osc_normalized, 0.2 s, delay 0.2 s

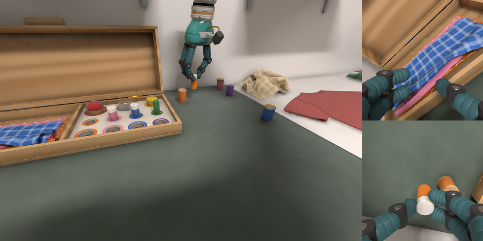R 625 -281 86, 14 1 -99, -20 98 -2, 12, tips 0 -14 146, 12 15 146, -12 15 147. L 485 243 84, 88 -10 -47, -41 -66 -63, 29, tips 0 24 145, 12 -23 147, -12 -23 147. Base. Head -24 30. Camera 183 -37 208, 79 -35 -50, -41 -91 0

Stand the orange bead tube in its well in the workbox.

[-0.179, 0.095, 0.005, -0.004, -0.009, 0.054, 1.00, 0.000, 0.000, 0.000, 0.000, 0.000, 0.000, 0.000, 0.000, 0.000, 0.000, 0.000, 0.000, 0.000, 0.000, 0.000, 0.53, 0.000, 0.000, 0.000, 0.000, 0.000, 0.000, 0.000, 0.000, 0.000, 0.000, 0.000, 0.000, 0.000, 0.000]
